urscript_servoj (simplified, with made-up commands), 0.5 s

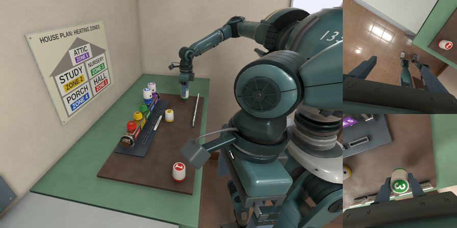R joints 89 87 -110 109 -97 70 -137, 352 -443 85, 0 0 -100, -34 -94 0, 41. L joints -33 130 28 123 -67 64 -132, 369 270 236, 0 0 -100, 0 -100 0, 110. Torso joints 491. Base. Camera 488 437 520, -6 -84 -54, -100 7 0
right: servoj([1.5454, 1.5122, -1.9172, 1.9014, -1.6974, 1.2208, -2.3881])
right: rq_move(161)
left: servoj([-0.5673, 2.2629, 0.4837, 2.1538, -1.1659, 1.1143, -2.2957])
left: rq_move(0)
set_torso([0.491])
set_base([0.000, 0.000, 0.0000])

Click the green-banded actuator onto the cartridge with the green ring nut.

right: servoj([1.6822, 1.2033, -1.9255, 1.8448, -1.5992, 1.3228, -1.8546])
right: rq_move(183)
